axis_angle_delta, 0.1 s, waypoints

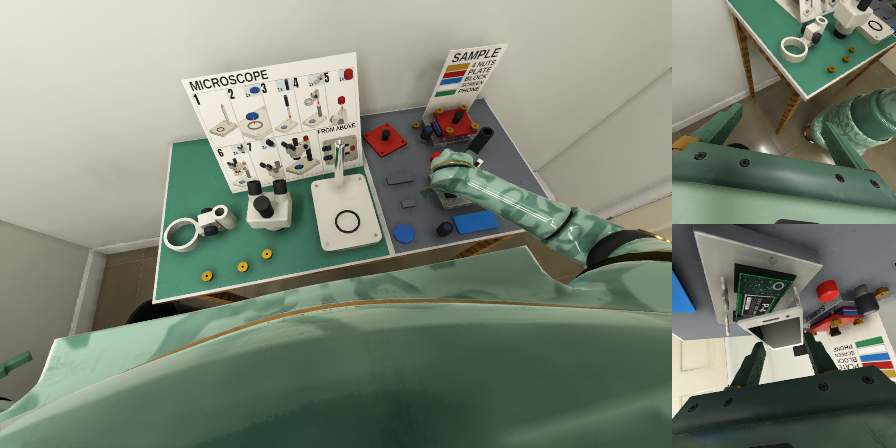R 433 -437 99, 44 -66 -60, 84 54 1, 54. L 201 591 148, 53 -52 -67, -71 -71 -1, 110. Base. Camera 107 -11 619, 39 -8 -92, -19 -98 0

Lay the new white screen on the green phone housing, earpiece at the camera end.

right position: -1.3 -2.1 -0.8; rotation: 0.18 0.09 -0.98 23.2; gripper: 4.9
left position: 0.0 0.0 0.0; rotation: 0.74 -0.35 -0.58 0.6
base: 0.0 0.0 0.0
